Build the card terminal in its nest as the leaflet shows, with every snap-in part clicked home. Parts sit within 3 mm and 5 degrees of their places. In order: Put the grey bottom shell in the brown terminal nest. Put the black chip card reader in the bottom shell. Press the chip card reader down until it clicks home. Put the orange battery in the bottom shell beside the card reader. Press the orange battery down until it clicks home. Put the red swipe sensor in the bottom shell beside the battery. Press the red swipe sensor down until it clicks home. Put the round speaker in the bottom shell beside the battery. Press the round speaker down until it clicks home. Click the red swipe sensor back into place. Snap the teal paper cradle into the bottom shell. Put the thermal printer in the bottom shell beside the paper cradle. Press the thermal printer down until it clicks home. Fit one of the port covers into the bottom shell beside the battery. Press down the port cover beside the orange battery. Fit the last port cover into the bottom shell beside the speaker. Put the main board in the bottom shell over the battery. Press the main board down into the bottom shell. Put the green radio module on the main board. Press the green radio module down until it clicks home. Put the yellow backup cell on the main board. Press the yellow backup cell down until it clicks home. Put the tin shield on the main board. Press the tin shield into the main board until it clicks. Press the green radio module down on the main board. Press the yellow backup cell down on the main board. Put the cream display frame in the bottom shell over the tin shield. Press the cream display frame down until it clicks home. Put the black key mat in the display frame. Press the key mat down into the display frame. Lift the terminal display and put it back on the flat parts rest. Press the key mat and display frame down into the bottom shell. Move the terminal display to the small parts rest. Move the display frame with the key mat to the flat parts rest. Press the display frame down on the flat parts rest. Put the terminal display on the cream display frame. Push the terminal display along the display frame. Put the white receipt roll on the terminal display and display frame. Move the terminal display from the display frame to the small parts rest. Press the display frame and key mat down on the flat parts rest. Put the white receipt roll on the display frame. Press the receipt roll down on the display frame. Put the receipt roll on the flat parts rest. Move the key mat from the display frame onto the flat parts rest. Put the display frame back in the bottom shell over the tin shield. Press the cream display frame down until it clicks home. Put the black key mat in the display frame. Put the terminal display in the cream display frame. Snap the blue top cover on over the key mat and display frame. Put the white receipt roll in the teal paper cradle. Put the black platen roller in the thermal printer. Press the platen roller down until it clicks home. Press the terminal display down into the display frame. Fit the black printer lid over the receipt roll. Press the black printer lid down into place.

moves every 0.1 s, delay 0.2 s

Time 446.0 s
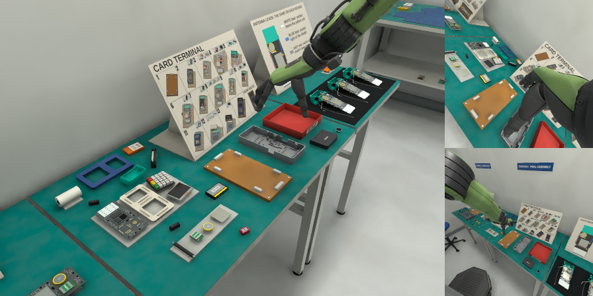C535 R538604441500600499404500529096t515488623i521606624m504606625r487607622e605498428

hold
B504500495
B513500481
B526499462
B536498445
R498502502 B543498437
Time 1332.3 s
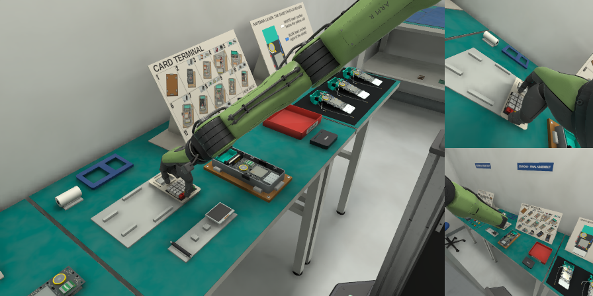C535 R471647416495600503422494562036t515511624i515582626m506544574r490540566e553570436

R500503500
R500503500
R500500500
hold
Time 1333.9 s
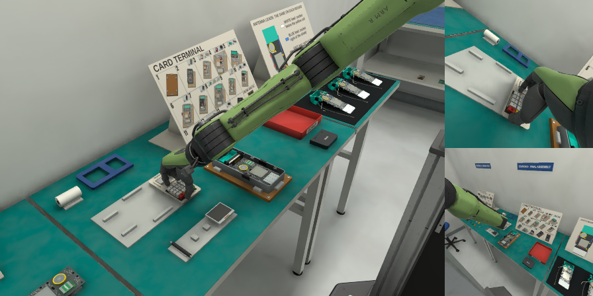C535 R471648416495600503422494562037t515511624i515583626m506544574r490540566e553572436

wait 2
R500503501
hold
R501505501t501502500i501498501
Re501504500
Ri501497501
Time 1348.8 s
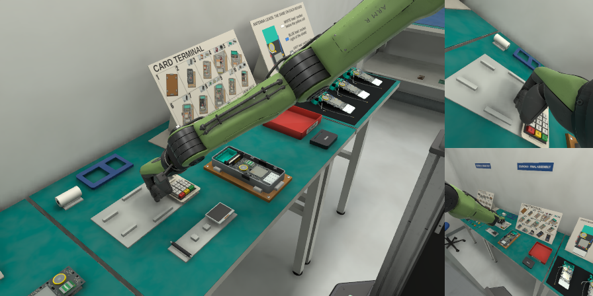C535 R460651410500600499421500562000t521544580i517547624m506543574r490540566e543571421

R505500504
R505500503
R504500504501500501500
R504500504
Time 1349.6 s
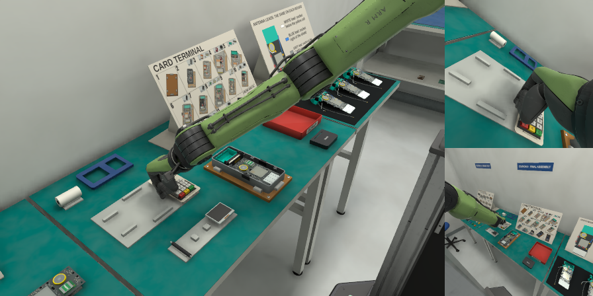C535 R463651413498600502421498562000t521544580i517547624m506543574r490540566e546572426

R503500502500500500500
hold
hold
hold
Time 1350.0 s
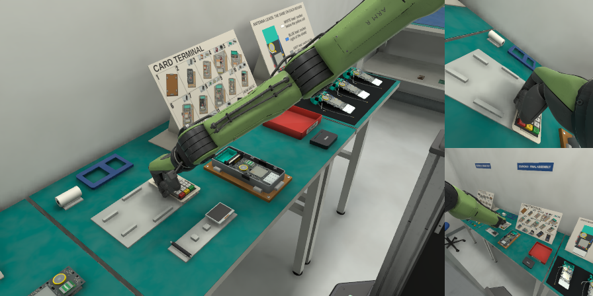C535 R464651414498600502422497562000t521544580i517547624m506543574r490540566e547572427

R501500501500500500500
R502500502
hold
R501499501
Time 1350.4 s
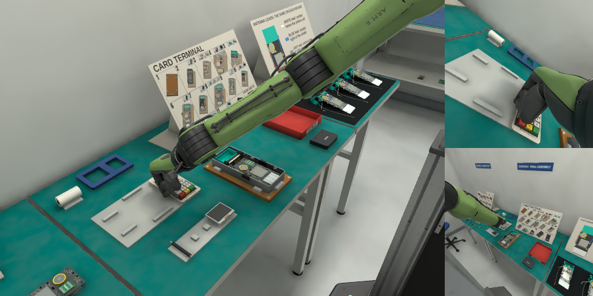C535 R464651415498600502422497562000t521544580i517547624m506543574r490540566e548573428

R500499500500500500500
hold
hold
R499498499
R498497498
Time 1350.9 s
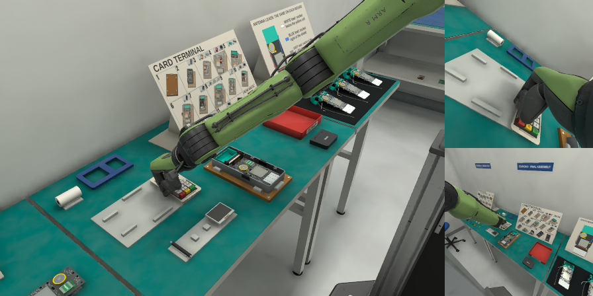C535 R464651415498600503422497562000t521544580i517547624m506543574r490540566e548572428

hold
R500499499
hold
hold
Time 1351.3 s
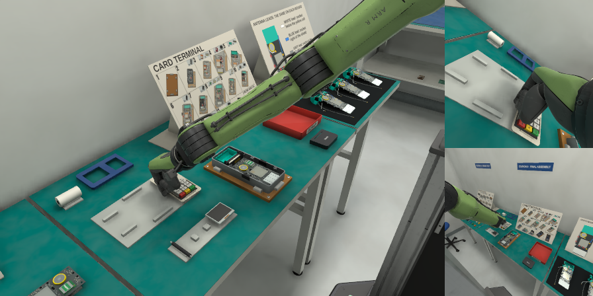C535 R464650414498600503422497562000t521544580i517547624m506543574r490540566e547572428

R500499500
R500495500e500494499
R500487500e500486499
R500479500e500479500
R501476500e500477500
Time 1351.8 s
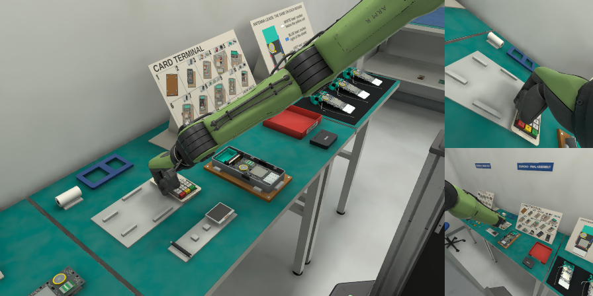C535 R464649414498600503422497562000t521544580i517547624m506543574r490540566e547572428

R501478500e500478500
R500485500e500485500
hold
hold
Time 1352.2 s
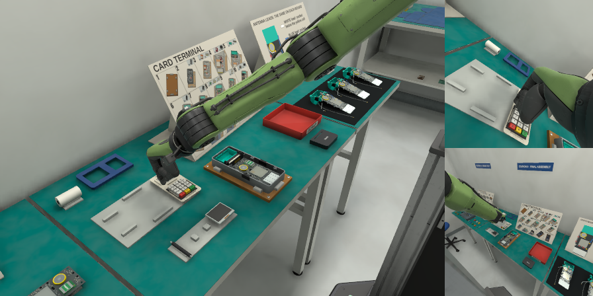C535 R464639414498600502422497562000t521544580i517547624m506543574r490540566e547563428

R500500500
hold
hold
Ri500502501
Rt499500510i499513503m500500506
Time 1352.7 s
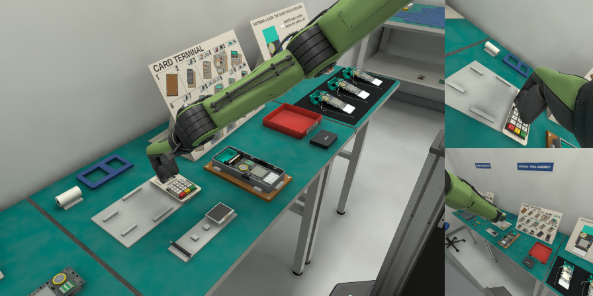C535 R464639414498600503422497562000t521544580i517547624m506543574r490540566e547561428

Rt497488534i500526505m499505525
Rt495462542i503544502m499530544
Rt495450529i505539498m501552540
Rt497458509m501550522
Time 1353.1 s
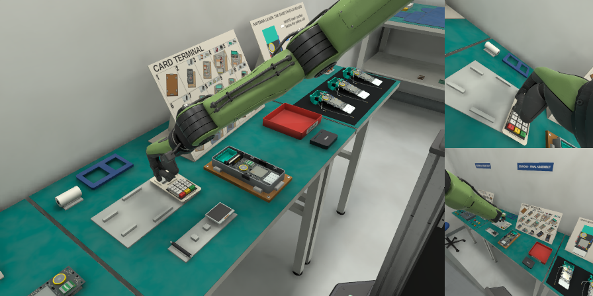C535 R464639414498600503422497562002t519539605i517568629m505545593r490540566e547561428

Rt499478499i504515496m501534505
Rt500491498m500516500
hold
Rm500502500
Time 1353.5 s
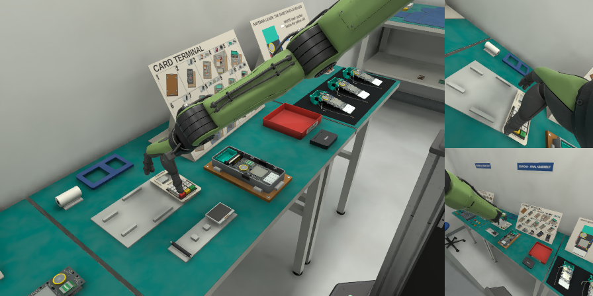C535 R464639414498600503422497562096t515490624i523603625m506602626r490540566e547561428

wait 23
R497495506501498502500t500504501i500496501m500496500
R493490514502495504500t500508501i500492501
R488484521503491507500m500495500
R485479524504488508500t500507500i500494500m500495500
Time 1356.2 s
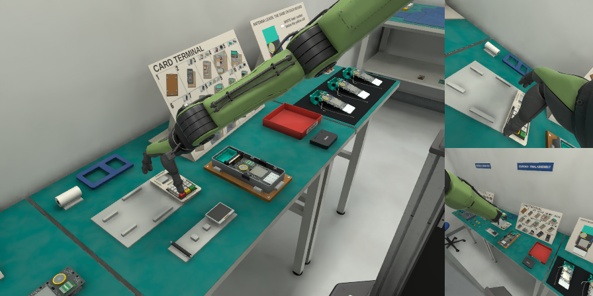C535 R463638415497600503421496561096t515489623i524605624m506605625r490540566e548561429

R485476522505486508500t500505500i500496500m500495500
R486476518505486508500t500507500i500494500m500492500
R489476513504485507500i500494500m500495500
R492477508504485506500t500507500i500494500m500492500
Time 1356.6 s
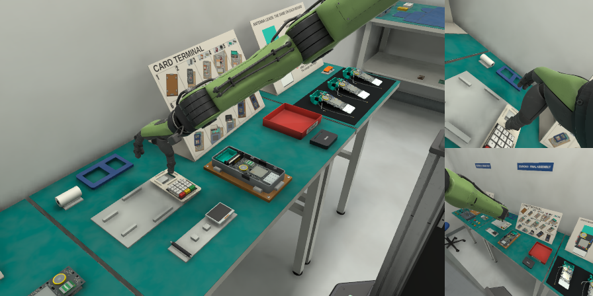C535 R457630424486599507414484548083t515499624i523595625m506598625r490540566e548556440

R495479503504485505500t500506500i500494500m500495500
R497480500504484504500m500495500
R500482496504484503500t500504500m500499500
R503484493503484502500t500512500i500495500m500494499r500500498
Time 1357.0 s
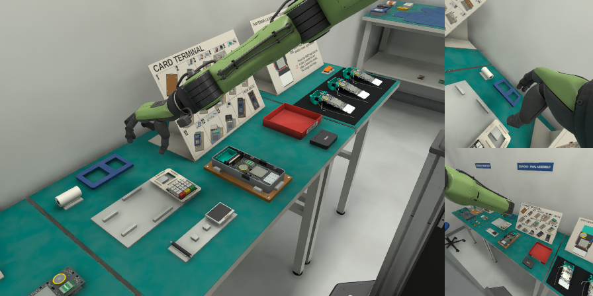C535 R454621428475597509407474527067t515506624i523587625m506590625r490540566e548548451

R505486490503484501500t499500500i501500500m500497500r500500499
R507487488503483500500i500501500
R510489486503483499500t500494500r500500501
R513492484502484498500i500501500
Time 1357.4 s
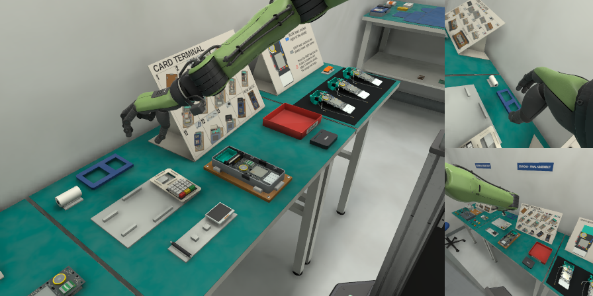C535 R454614426470595507405470503054t515514624i524583625m506585625r490540565e547540459

R516494483502484498500
R518496482502484497500
R520497482502484496500
R522499483502484495500
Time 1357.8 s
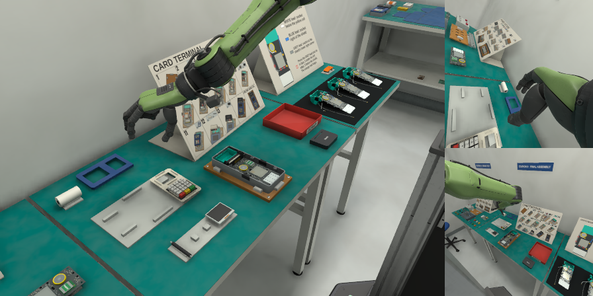C535 R460610420470595504406472479061t515509624i524585625m506585625r490540566e545531463

R525500483502484494500
R527501482502484494500
R529502482502484493500
R531503483501485493500
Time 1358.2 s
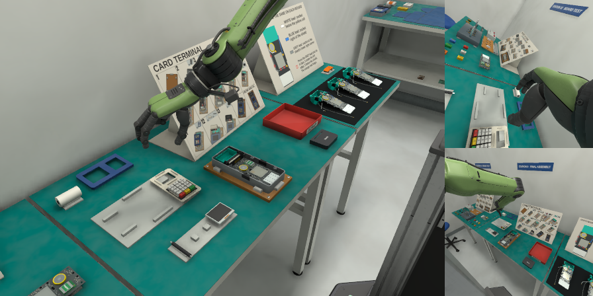C535 R470610413476597501412478457061t515509624i524585625m506585625r490540566e543522465

R533505484501485492500
R534505486501485491500
R536506487502486491500
R536505487501487491500
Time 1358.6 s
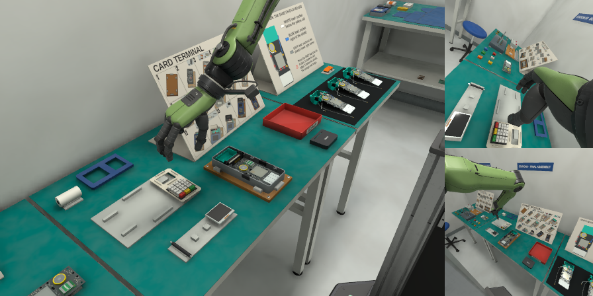C535 R483611406485599499422488438061t515509624i524585625m506585625r490540566e540515465

R530504490501489492500
R522502493501492494500
R512501496500496497500
hold
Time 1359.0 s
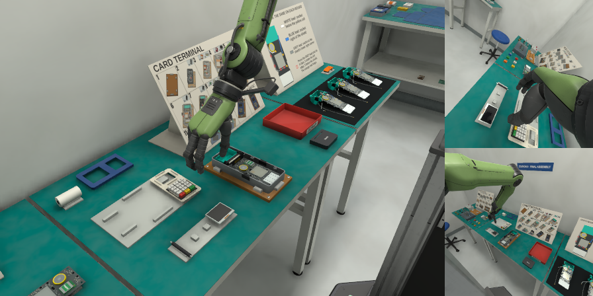C535 R498613402498600499434498425061t515509624i524585625m506585625r490540566e536509462

hold
hold
R500501500
R500506500e499505499
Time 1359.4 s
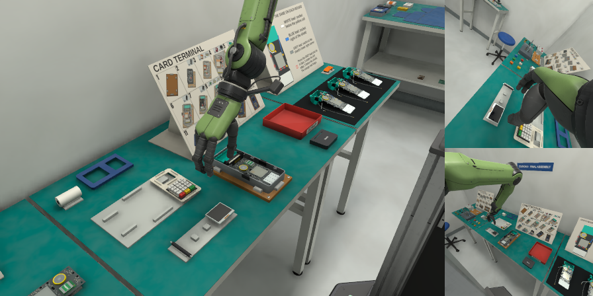C535 R501613401500600499437500422061t515509624i524585625m506585625r490540566e535508462

R500514500e499513499
R500521500e500520500
R500527499e503526503
R500530499e505529505
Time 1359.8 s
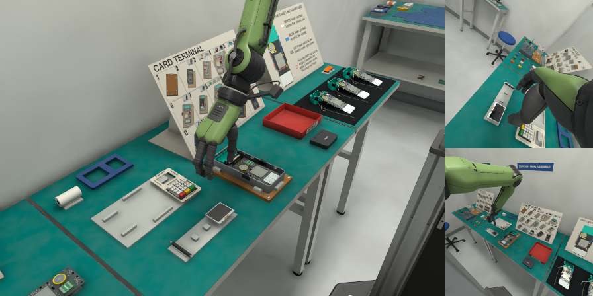C535 R501617402501600499437500422061t515509624i524585625m506585625r490540566e535510462

R499528499e504527503
R499527498501499499500e501524501
R499527498e500523500
R499527498e500523500
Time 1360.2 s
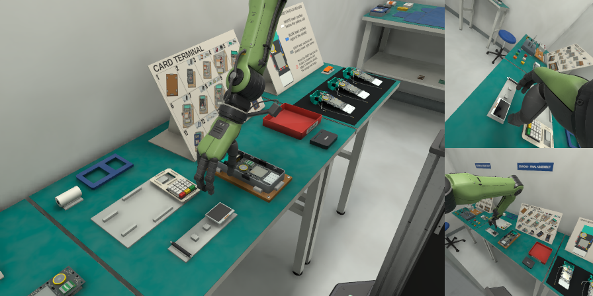C535 R501628402500600498437499422061t515509624i524585625m506585625r490540566e537522463

R498526498e500523500
R499526497e500523500
R499524498e499522499
R499520498e494517495
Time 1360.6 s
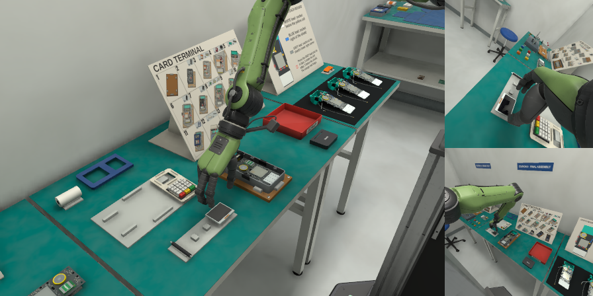C535 R501638402500600499437499422061t515509624i524585625m506585625r490540566e536532463

R499512498
hold
hold
hold
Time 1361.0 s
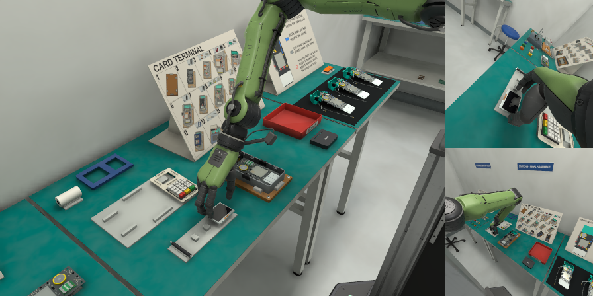C535 R501645401501600499437500422061t515509624i524585625m506585625r490540566e535539461

hold
hold
R499501499499500501500
R499500499
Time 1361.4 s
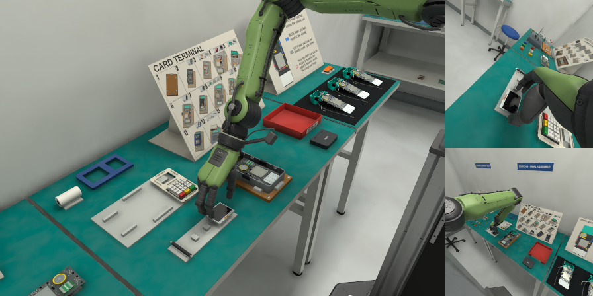C535 R501645401501600499438500422061t515509624i524585625m506585625r490540566e535539461

R499500499499501501500
hold
hold
hold
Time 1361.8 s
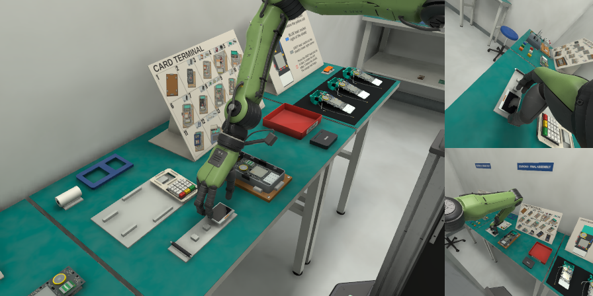C535 R501645401500600498437498422061t515509624i524585625m506585625r490540566e536540462

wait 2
R501502500
R501503500
R500504500
R500503500
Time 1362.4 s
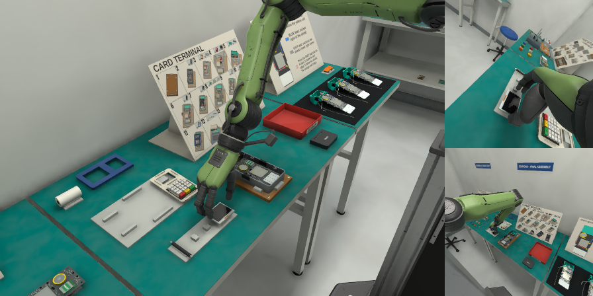C535 R501645401500600498437498422061t515509624i524585625m506585625r490540566e536540462

R500504500e500504500
R500504500
R500505499
R500505499
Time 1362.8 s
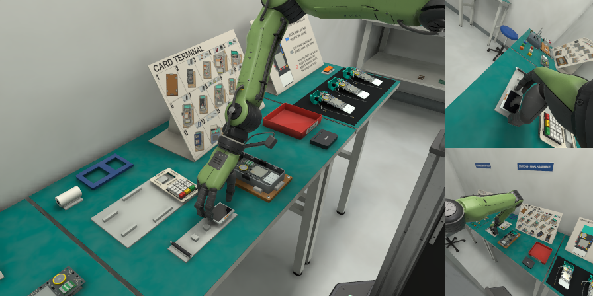C535 R501647401500600498437498422061t515509624i524585625m506585625r490540566e536542462

R500505500
R500504500
R501503500
R501502500
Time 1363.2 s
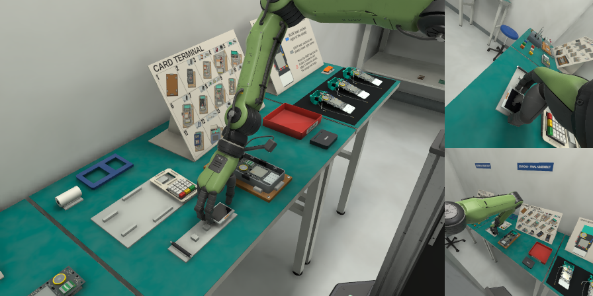C535 R501649401500600498437498422061t515509624i524585625m506585625r490540566e536544462

R500502500
hold
hold
hold
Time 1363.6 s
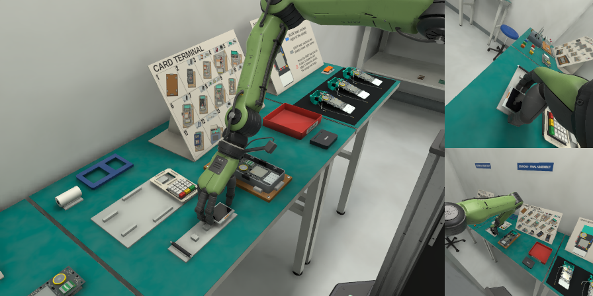C535 R501650401500600498437498422061t515509624i524585625m506585625r490540566e536545462

Rt500506500i500495500m500495500
hold
Ri500495500m500495500
Rt500503500i500499500m500499500
Rt500508500i500497500m500498500r500500498
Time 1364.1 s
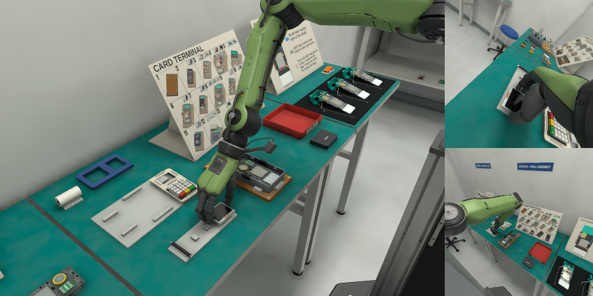C535 R501650401500600498437498422054t515512624i524581625m506581625r490540566e536545462

Rt500512499i499495500m500496499r500500497
Rm500495499r500500497
Rt501512499i499493500m500493499r500500497
Rr500500497
Rr500500497
Rr500500497
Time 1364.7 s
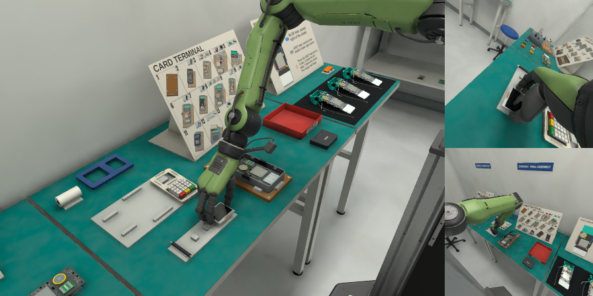C535 R501650401500600498437498422052t515514624i523581626m506581625r490540563e536545462

hold
Ri500494499r500501497
R500498500
R500491500e500492500
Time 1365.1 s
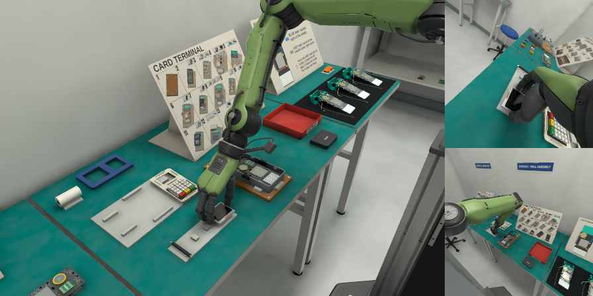C535 R501650401500600498437498422051t515514625i523580626m506580625r490540559e536545462

R501484500r500501499e500484500
R501480500e501481500
R501484500e501484501
R500492500r500501500
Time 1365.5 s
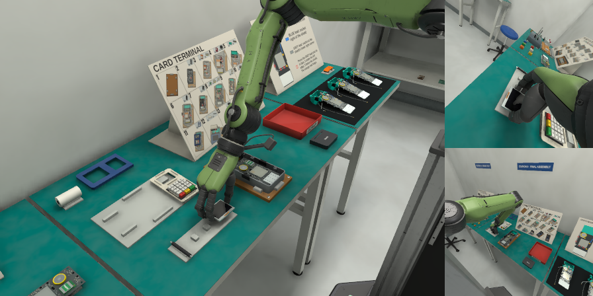C535 R501647401500600498437498422051t515514625i524580625m506580625r490541556e536542462

R500498500
hold
hold
hold
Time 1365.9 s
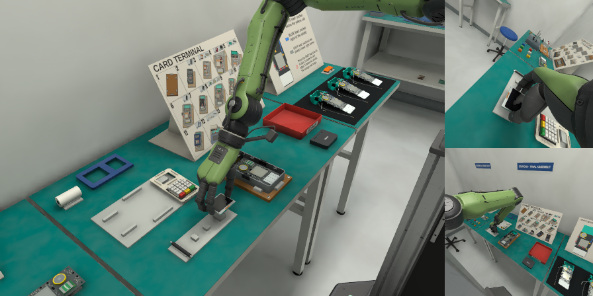C535 R501642401500600498437498422051t515514625i524580625m506580625r490543556e536538462

R492500506
R483500513
R472499521
R467496526
